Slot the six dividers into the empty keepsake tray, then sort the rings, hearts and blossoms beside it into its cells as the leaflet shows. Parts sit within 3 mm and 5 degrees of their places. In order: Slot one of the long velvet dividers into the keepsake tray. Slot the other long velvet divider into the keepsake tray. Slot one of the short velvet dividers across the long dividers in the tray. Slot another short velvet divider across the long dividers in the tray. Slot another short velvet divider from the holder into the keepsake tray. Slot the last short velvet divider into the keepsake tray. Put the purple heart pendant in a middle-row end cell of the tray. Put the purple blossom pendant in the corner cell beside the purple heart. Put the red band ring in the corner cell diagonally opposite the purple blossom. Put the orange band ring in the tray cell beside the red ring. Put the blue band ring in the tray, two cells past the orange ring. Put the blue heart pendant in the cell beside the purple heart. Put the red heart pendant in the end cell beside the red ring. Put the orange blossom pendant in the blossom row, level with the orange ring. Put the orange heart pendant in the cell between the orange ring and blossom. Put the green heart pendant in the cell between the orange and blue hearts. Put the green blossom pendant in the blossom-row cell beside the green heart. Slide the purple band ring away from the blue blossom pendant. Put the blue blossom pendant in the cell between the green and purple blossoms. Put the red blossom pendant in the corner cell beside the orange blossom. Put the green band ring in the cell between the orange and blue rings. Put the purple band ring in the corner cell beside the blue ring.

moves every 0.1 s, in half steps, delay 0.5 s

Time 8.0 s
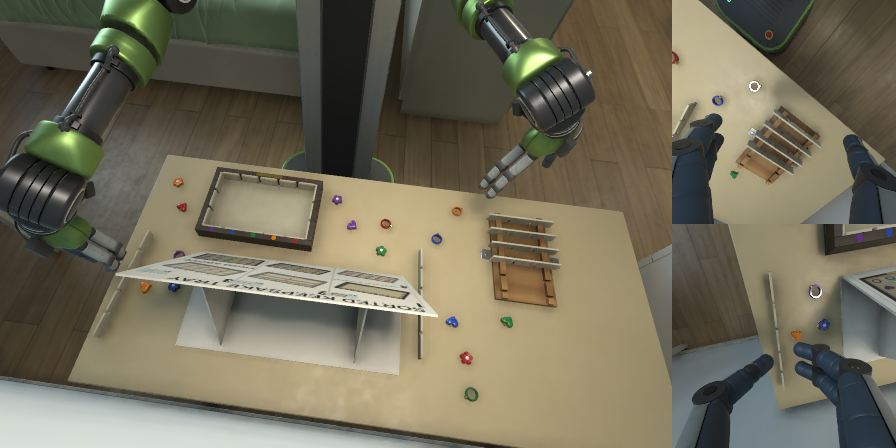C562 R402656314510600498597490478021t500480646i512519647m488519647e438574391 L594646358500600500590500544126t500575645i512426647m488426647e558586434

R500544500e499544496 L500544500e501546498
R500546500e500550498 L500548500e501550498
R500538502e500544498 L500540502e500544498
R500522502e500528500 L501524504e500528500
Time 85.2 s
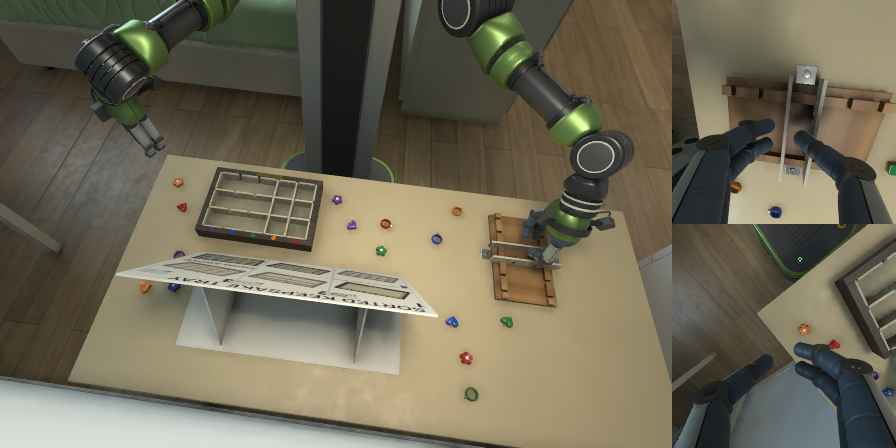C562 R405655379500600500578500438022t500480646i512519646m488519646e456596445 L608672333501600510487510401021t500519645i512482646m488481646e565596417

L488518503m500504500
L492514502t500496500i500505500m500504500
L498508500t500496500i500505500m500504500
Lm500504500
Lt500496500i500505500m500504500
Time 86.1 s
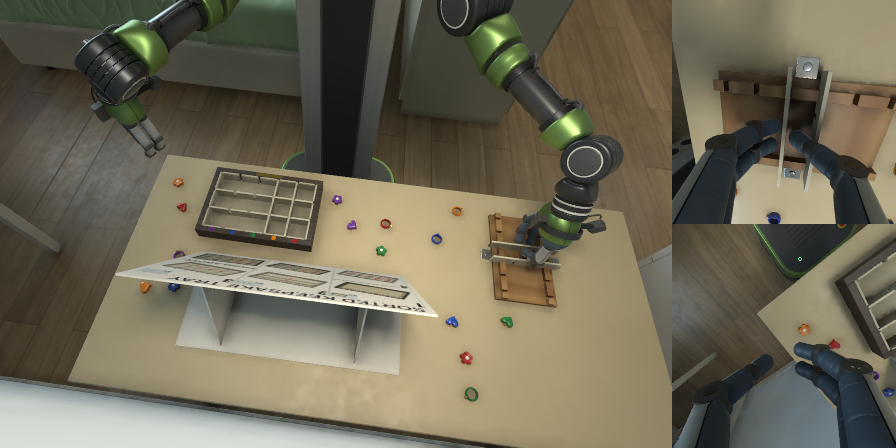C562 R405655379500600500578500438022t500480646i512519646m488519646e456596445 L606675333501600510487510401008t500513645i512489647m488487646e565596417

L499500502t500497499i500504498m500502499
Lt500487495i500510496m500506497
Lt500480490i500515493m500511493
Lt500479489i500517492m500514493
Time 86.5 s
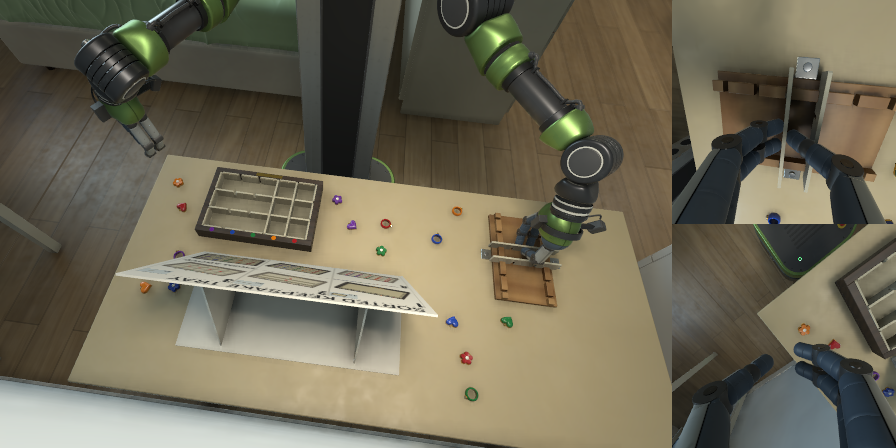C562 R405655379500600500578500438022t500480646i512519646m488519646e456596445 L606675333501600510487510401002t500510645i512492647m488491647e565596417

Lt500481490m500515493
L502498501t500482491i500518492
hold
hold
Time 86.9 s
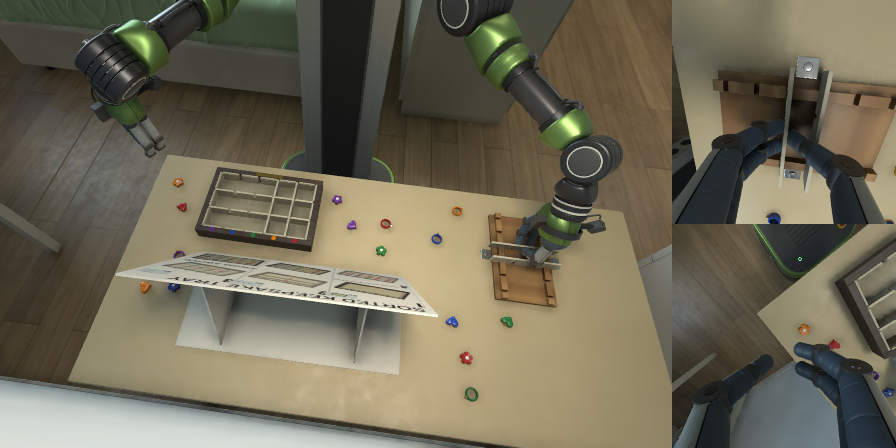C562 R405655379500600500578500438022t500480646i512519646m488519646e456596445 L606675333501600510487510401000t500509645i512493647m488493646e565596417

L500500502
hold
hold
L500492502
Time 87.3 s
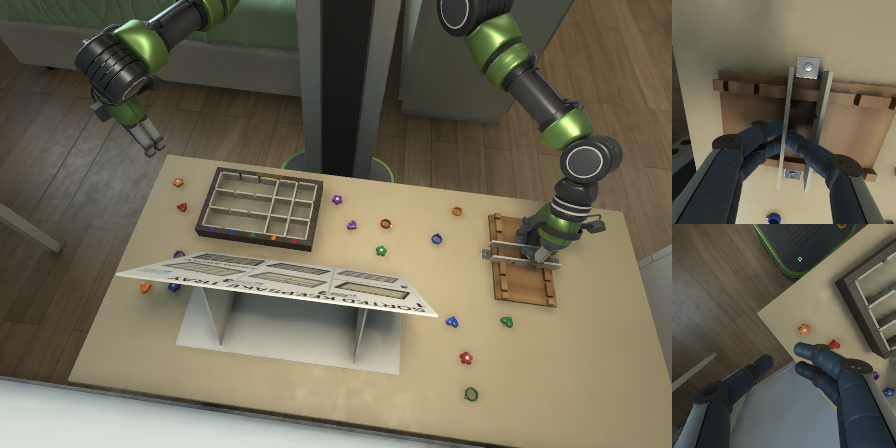C562 R405655379500600500578500438022t500480646i512519646m488519646e456596445 L606675333501600510487510401000t500508644i512493647m488493646e565596417

L500482502
L500464502
L494446501500502500500
L465434506500512500500
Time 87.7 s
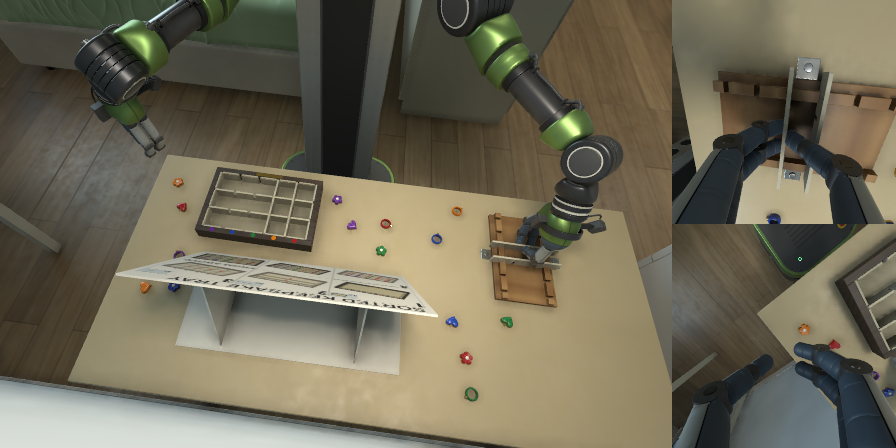C562 R405655379500600500578500438022t500480646i512519646m488519646e456596445 L606675333501600510487510401000t500508644i512493647m488493646e565596417

L427434511500522500500
L387452518500534502500
L361472522500542502500
L348490526503546503500
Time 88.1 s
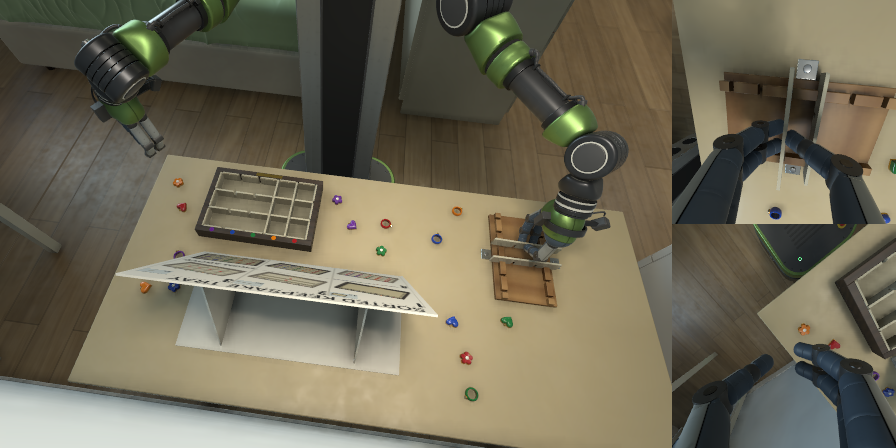C562 R405655379500600501578500438022t500480646i512519646m488519646e456596445 L606671333501600510487510401000t500508644i512494647m488493646e564597418

L344498527503548503500
L343500525503548503500
L342500527501548504500
L342500525501548504500
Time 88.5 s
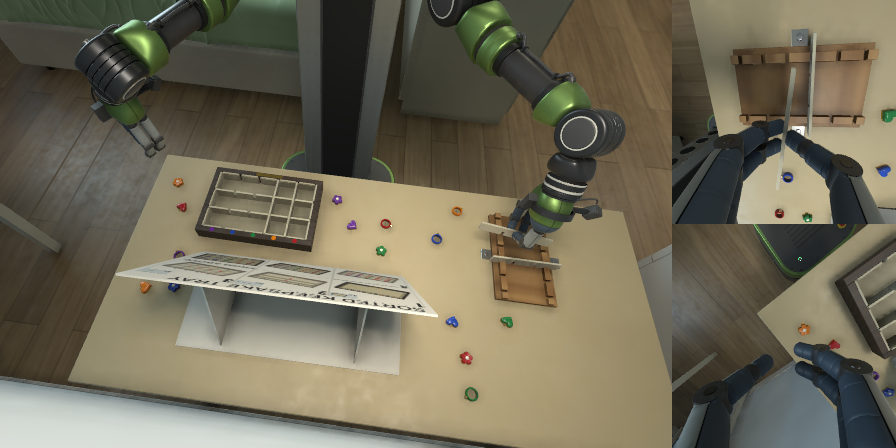C562 R405655379500600501578500438022t500480646i512519646m488519646e456596445 L593661335503600509473510404000t500508644i512494647m488493646e561597424

L342502527501548504500
L342500525501550504500t500483491i500518490
L342500525503548503500
L342500525503548503500
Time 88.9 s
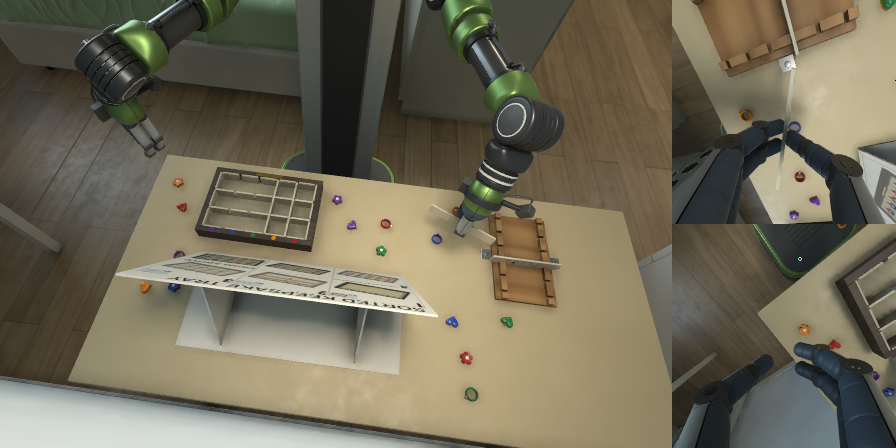C562 R405655379500600501578500438022t500480646i512519646m488519646e456596445 L565660340505599510446511416000t500508644i512494647m488493646e559596433

L343500525503548503500
L342500525503548503500
L342500525503548503500
L342500525503548503500
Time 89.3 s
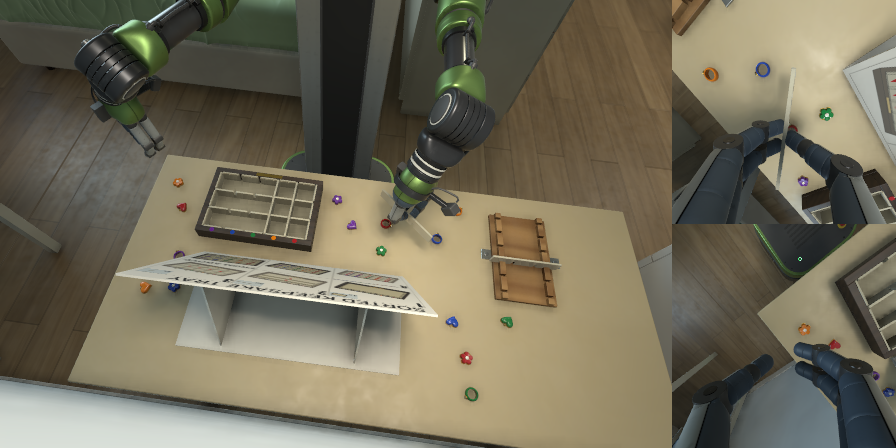C562 R405655379500600501578500438022t500480646i512519646m488519646e456596445 L537661344507599509424511436000t500508644i512494647m488493646e563596436

L342500525502550501500
L342498525502550501500
L343500525502548501500
L356506524503544503500
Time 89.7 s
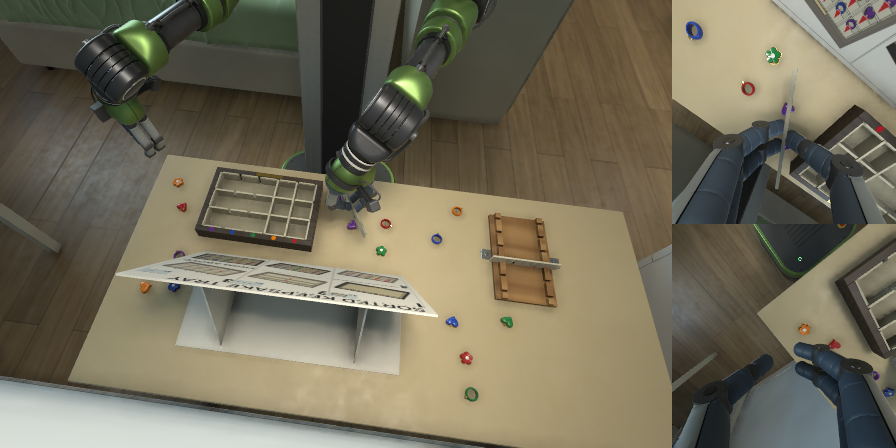C562 R405655379500600501578500438022t500480646i512519646m488519646e456596445 L509661349510599508409512461000t500509644i512494646m488493646e563597427

L374514522502538501500
L411522515500526502500
L447528509500516502500
L479522505
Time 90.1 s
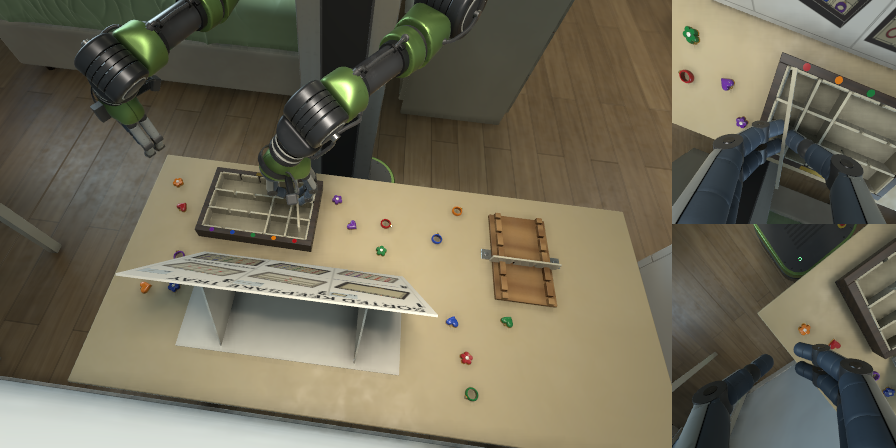C562 R405655379500600501578500438022t500480646i512519646m488519646e456596445 L482661353512599506401513490000t500509644i512494646m488493646e554596415

L492512502
hold
hold
hold
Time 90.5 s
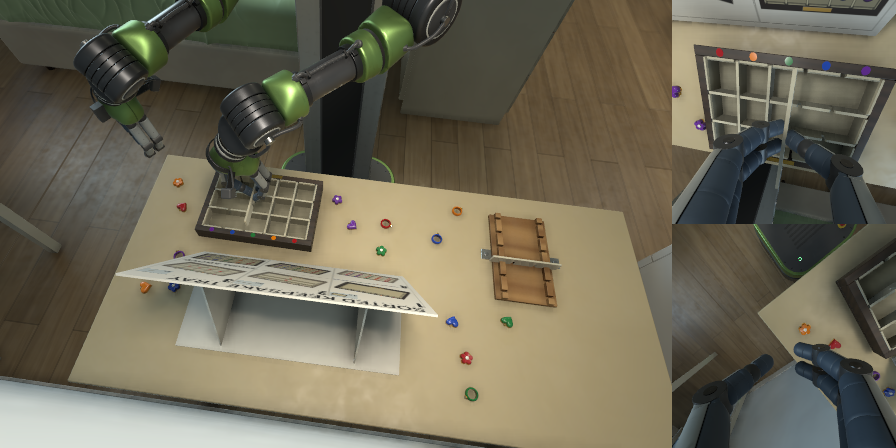C562 R405655379500600501578500438022t500480646i512519646m488519646e456596445 L461664356514599505402513512000t500509644i512494646m488493646e539592405

hold
hold
hold
hold
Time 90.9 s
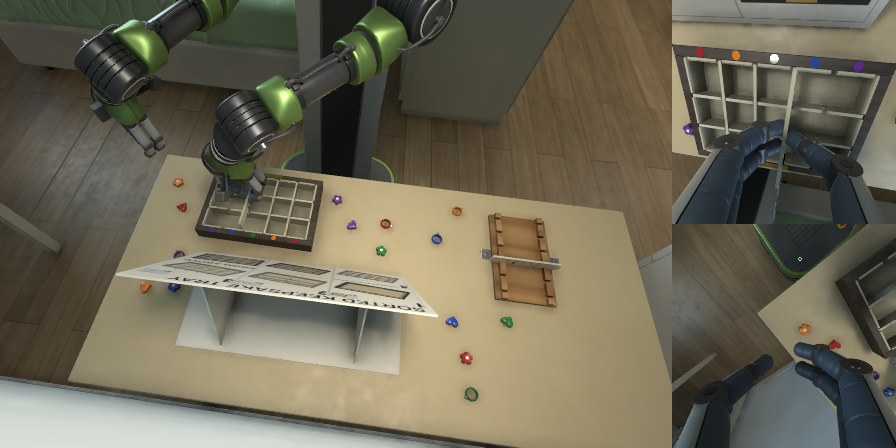C562 R405655379500600500578500438022t500480646i512519646m488519646e456596445 L459666357513599505402512514000t500509644i512494646m488493646e536591404

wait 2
L502502501500496502500
L504502501500492502500
L504504501
L504506501t500483492m500516492
L503508503
L500510502
L500510502
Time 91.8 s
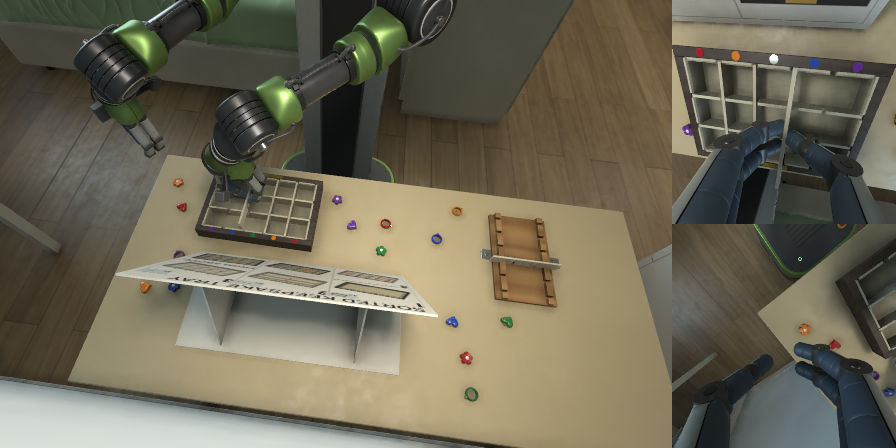C562 R405655379500600500578500438022t500480646i512519646m488519646e456596445 L459666357513599505402512513000t500509644i512494646m488493646e536591404

L502510501
L502506500
L501504498
L501502498498500500500
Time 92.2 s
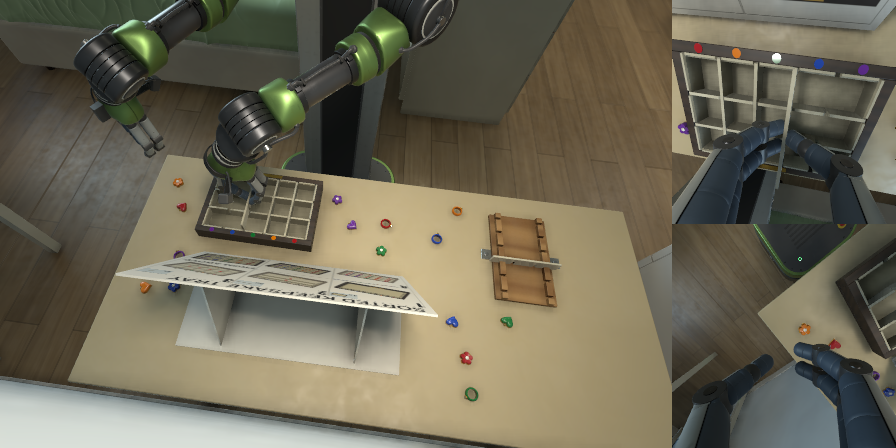C562 R405655379500600500578500438022t500480646i512519646m488519646e456596445 L460668357512599505401511510000t500509644i512494646m488493646e537591404

L502504501494500501500
L503506503492500500500
L501506504490500500500
L501508504
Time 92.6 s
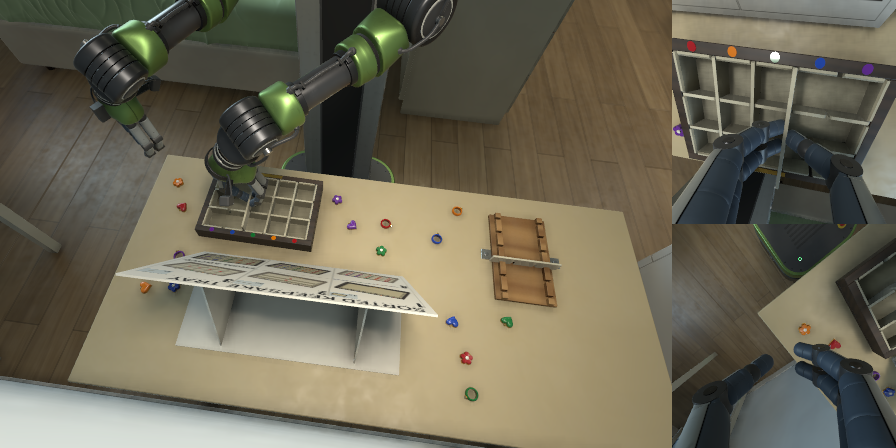C562 R405655379500600500578500438022t500480646i512519646m488519646e456596445 L459670357512599505401511510000t500509644i512494646m488493646e536591404

L501510504494500501500
L503512503
L503512503
L503512503
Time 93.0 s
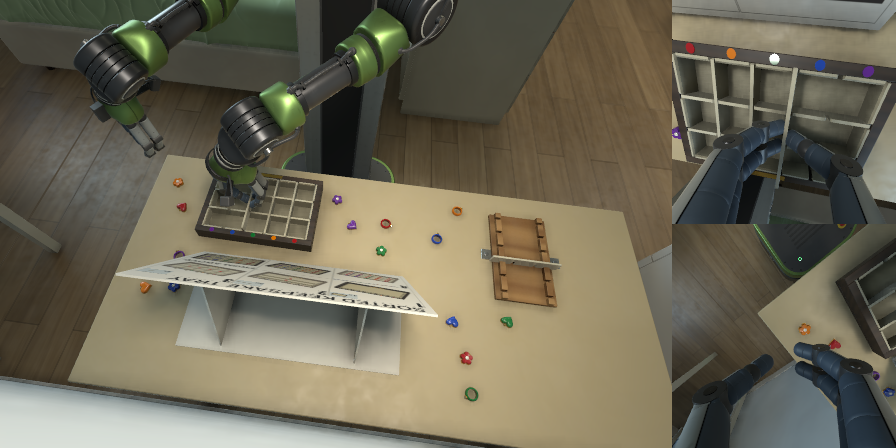C562 R405655379500600500578500438022t500480646i512519646m488519646e456596445 L459670356512599503401511510000t500509644i512494646m488493646e537592404

L502512501
L502512501
L502512501
hold
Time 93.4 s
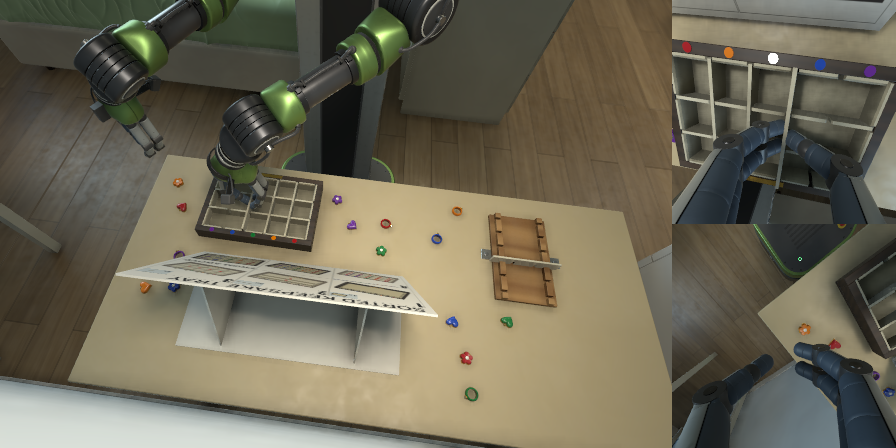C562 R405655379500600500578500438022t500480646i512519646m488519646e456596445 L459672357512599499401512509000t500509644i512494646m488493646e537592405

hold
hold
L502498501
hold
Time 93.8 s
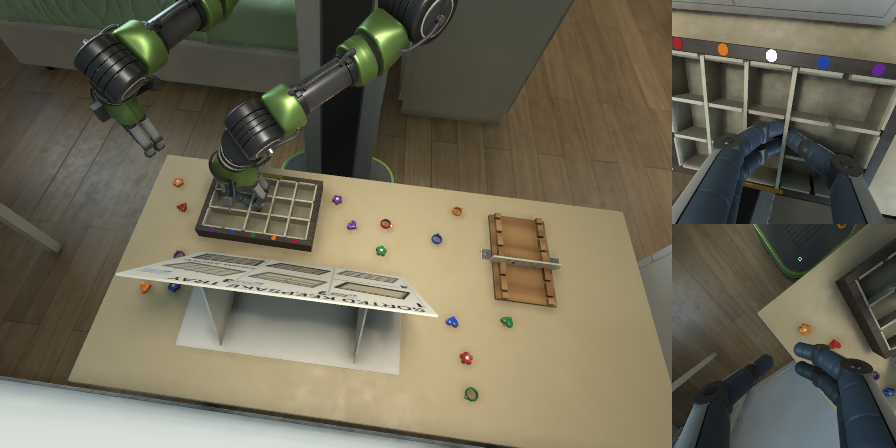C562 R405655379500600500578500438022t500480646i512519646m488519646e456596445 L459675357511599499401512509000t500509644i512494646m488493646e537592405

hold
hold
Lt500487494i500514493m500512494
Lt500496498i500505498m500504498
Lt500501500i500499500m500499500
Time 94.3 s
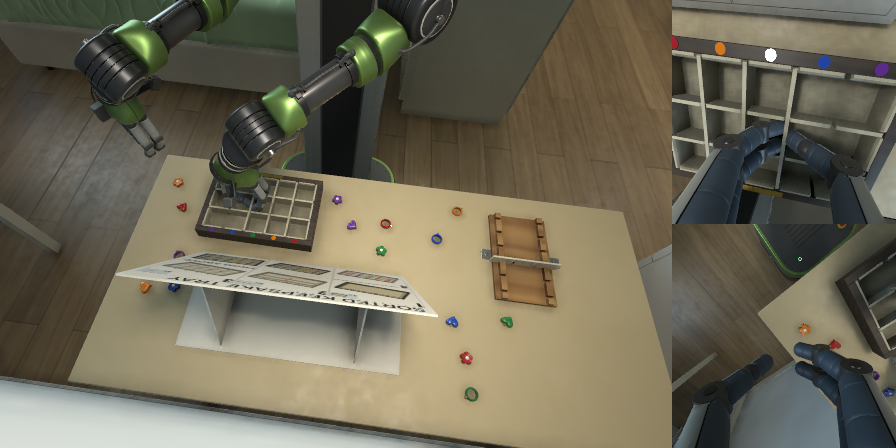C562 R405655379500600500578500438022t500480646i512519646m488519646e456596445 L459675357511599499401511509000t500509644i512494646m488493646e537592405

Lt500502500i500498500m500498500
L500500502t500503500i500497500m500497500
Lt500504500i500496500m500496500
Lt500510500i500489500m500491500
Lt500507500
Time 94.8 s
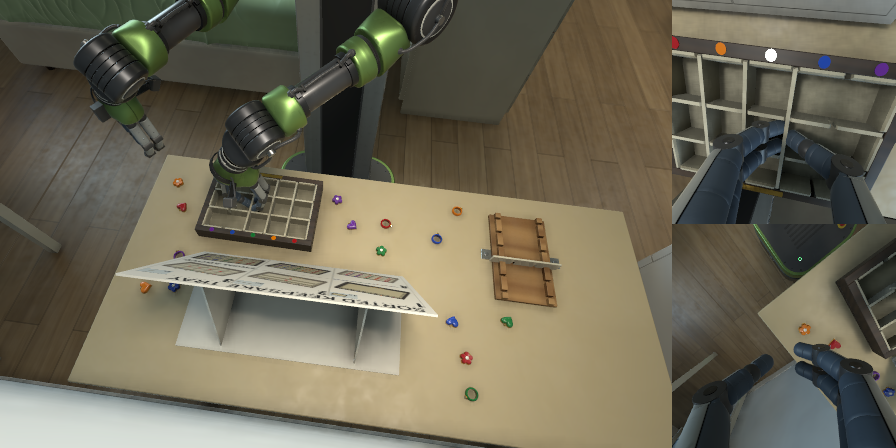C562 R405655379500600500578500438022t500480646i512519646m488519646e456596445 L460675357511599499401511509000t500509645i512494646m488493646e537592405

Lm500493500
hold
L504496501t500501501
L512480499500498500500
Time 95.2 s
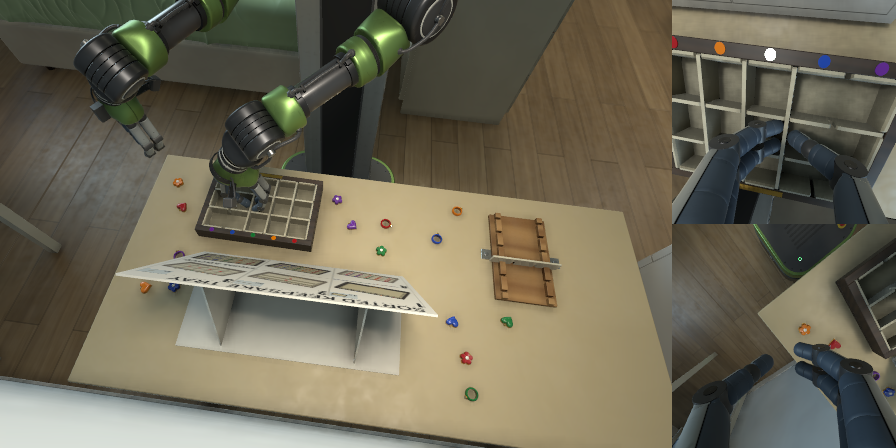C562 R405655379500600500578500438022t500480646i512519646m488519646e456596445 L459675357511599499401512509007t500513645i512490647m488489646e537592405

L528462496500492500500
L563458489498482500500
L602464480498470500500
L638480474500460500500
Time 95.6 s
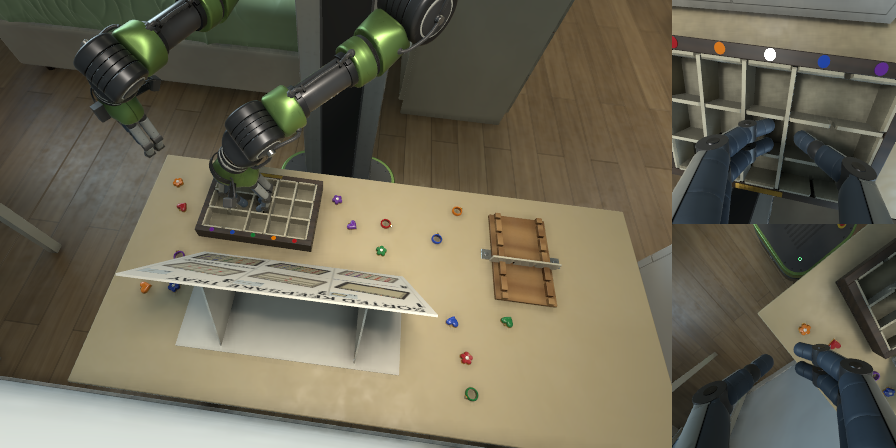C562 R405655379500600500578500438022t500480646i512519646m488519646e456596445 L459675357511599499401511509021t500520645i512481647m488481646e537592405

L655490470500454500500
L663498468500450500500
L665500467500450500500
L665500467500450498500
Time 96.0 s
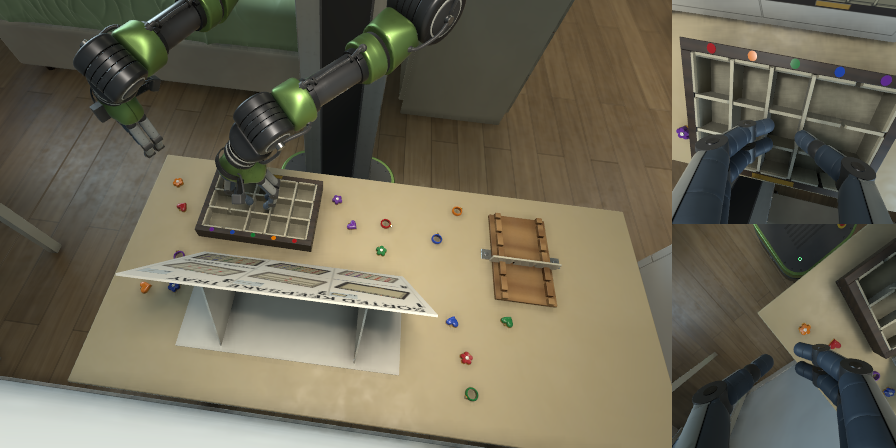C562 R405655379501600500578500438022t500480646i512519646m488519646e456596445 L466670355511599499401511503023t500520646i512481647m488481646e541593407

L665500467500450498500
L665500467500450498500
L667502467500450498500
L667502467500450498500
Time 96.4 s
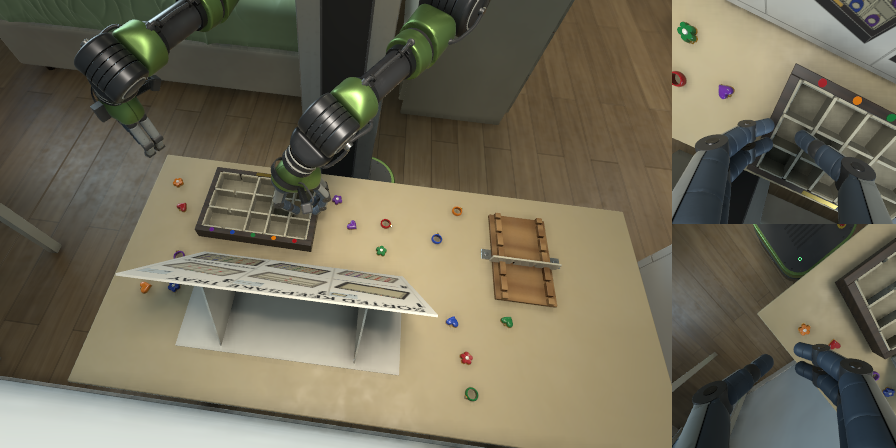C562 R405655379500600500578500438022t500480646i512519646m488519646e456596445 L493668349510599503404510475023t500520646i512481647m488481646e556596417

L665502467500450498500
L665500467500450498500
L664500465499452496500
L666500465499452496500
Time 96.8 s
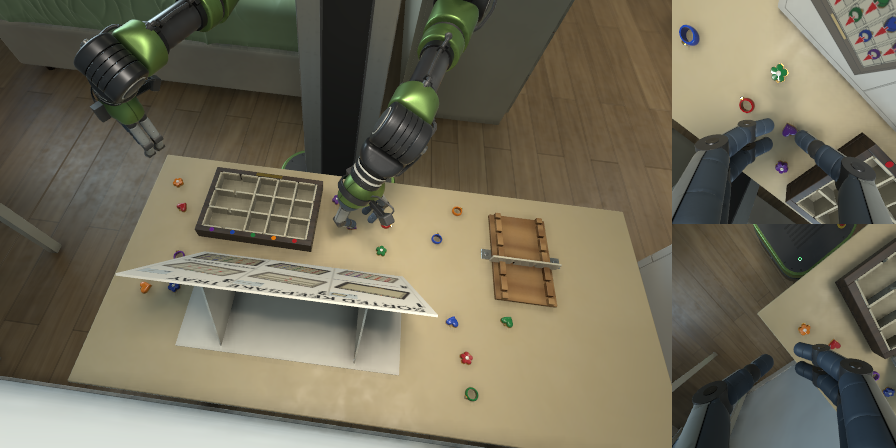C562 R405655379500600500578500438022t500480646i512519646m488519646e456596445 L522668343508600506416510447023t500520646i512481647m488481646e563597428

L665500467499450496500
L667500467500450498500
L665500467500450498500
L655502470500454498500
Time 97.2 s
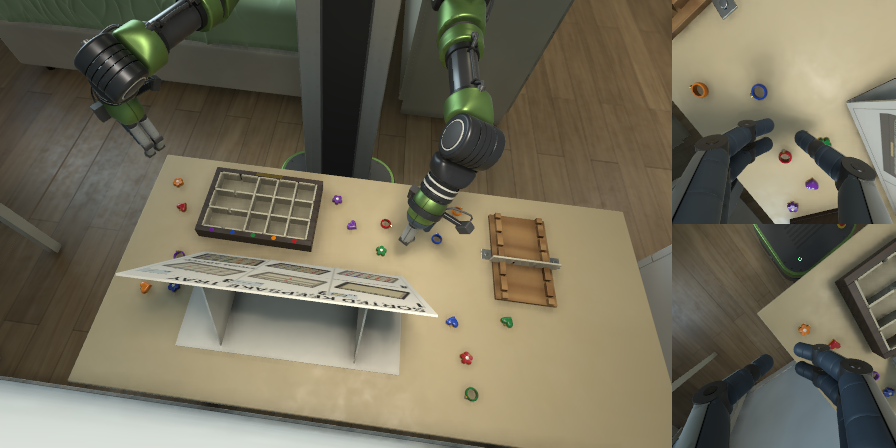C562 R405655379500600500578500438022t500480646i512519646m488519646e456596445 L551668337505599509436510424023t500520646i512481647m488481646e562596431

L638506474499458496500
L602516480499470496500
L567522486500480498500
L535518492500490498500
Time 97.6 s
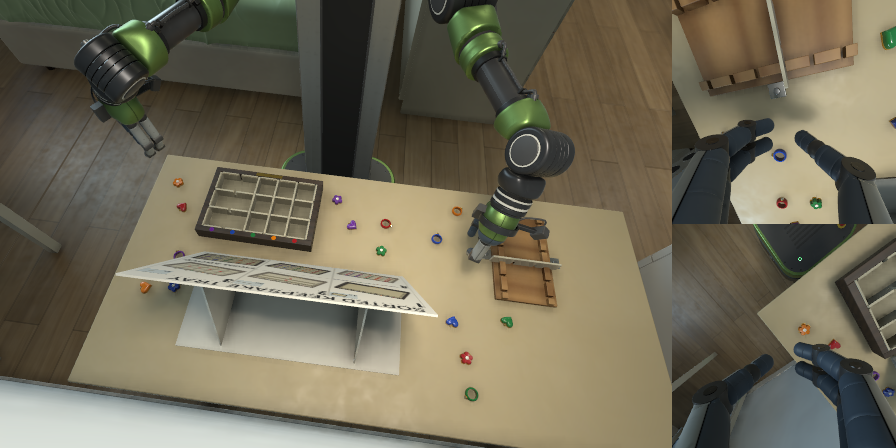C562 R405655379500600500578500438022t500480646i512519646m488519646e456596445 L580668331503599510462510408023t500520646i512481647m488481646e561597425

hold
hold
hold
hold
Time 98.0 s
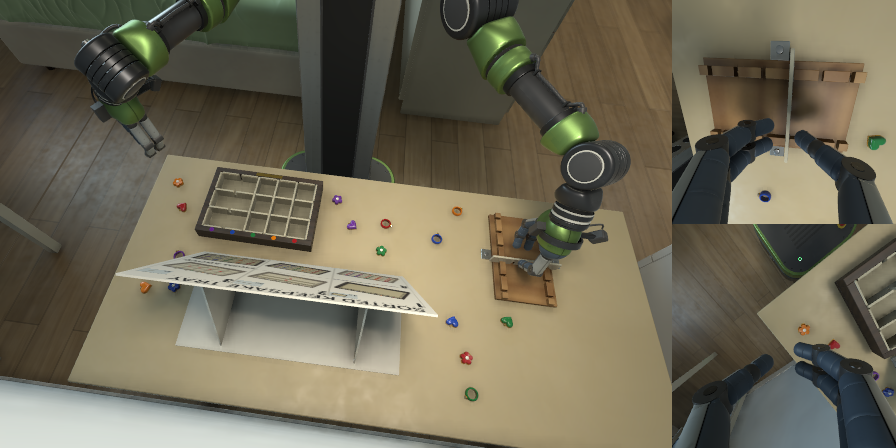C562 R405655379500600500578500438022t500480646i512519646m488519646e456596445 L602670326501599510484510402023t500520646i512481647m488481646e565596414

hold
hold
L500506502t500494500i500505500m500505500
L499514502
